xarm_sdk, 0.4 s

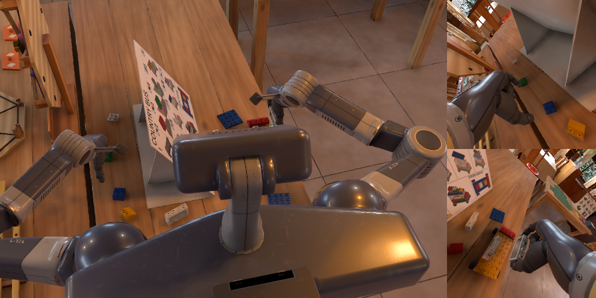R 567 -233 151, 1 0 -100, 100 0 1, 39, tips 15 9 124, 16 81 125, 6 45 63, -10 42 56, -22 42 51. L 522 258 112, 0 0 -100, -98 18 0, 48, tips 15 -3 124, 15 -90 125, 6 -43 74, -10 -40 66, -21 -39 59. Base. Camera -319 101 1129, 63 -13 -77, -21 -98 0
right.set_servo_cartesian([566.9, -233.5, 150.9, 179.7, 0.2, 89.9])
right.set_gripper_position(346)
right.move_thumb(14.7, 9.1, 124.4)
right.move_index(15.6, 81.3, 125.2)
right.move_middle(6.4, 44.9, 62.7)
right.move_ring(-10.5, 42.5, 56.0)
right.move_little(-21.9, 41.6, 51.2)
left.set_servo_cartesian([522.5, 258.1, 112.0, -180.0, 0.0, -100.1])
left.set_gripper_position(428)
left.move_thumb(15.1, -3.2, 124.5)
left.move_index(14.9, -90.0, 125.3)
left.move_middle(6.3, -43.2, 74.0)
left.move_ring(-9.8, -40.3, 65.5)
left.move_little(-21.1, -38.9, 59.4)
base.move(0.0, 0.0, 0.0)

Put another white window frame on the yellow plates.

right.set_servo_cartesian([558.8, -232.7, 133.7, 179.8, 0.2, 90.9])
right.set_gripper_position(213)
right.move_thumb(16.8, 36.8, 120.3)
right.move_index(17.8, 53.7, 120.1)
right.move_middle(6.4, 45.0, 62.6)
right.move_ring(-10.7, 42.7, 55.6)
right.move_little(-21.1, 40.7, 52.0)
left.set_servo_cartesian([522.8, 258.1, 111.9, -180.0, 0.0, -100.1])
left.set_gripper_position(432)
left.move_thumb(15.1, -3.4, 124.5)
left.move_index(14.9, -90.2, 125.3)
left.move_middle(6.4, -43.2, 73.3)
left.move_ring(-9.9, -40.3, 65.4)
left.move_little(-20.5, -39.0, 58.6)
base.move(-0.1, -0.2, 0.0)
